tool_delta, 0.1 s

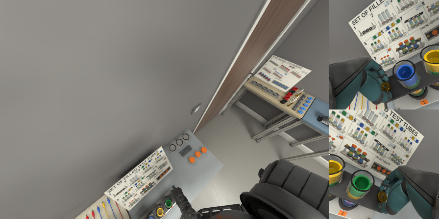R 77 950 -67, 1 100 1, -48 0 88, 29, tips 12 24 124, 25 67 126, 6 69 126, -10 42 58. L -132 950 -233, 0 100 0, 72 0 -70, 26, tips 16 -26 124, 24 -66 125, 6 -68 125, -10 -41 59. Base. Camera 1058, 0 83 56, 100 0 0

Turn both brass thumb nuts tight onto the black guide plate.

R501500500500502441489t503506500i499493499m500495500r500499508 L500500500500500441491t499495500i499504500m500505500r500501507 B500500500
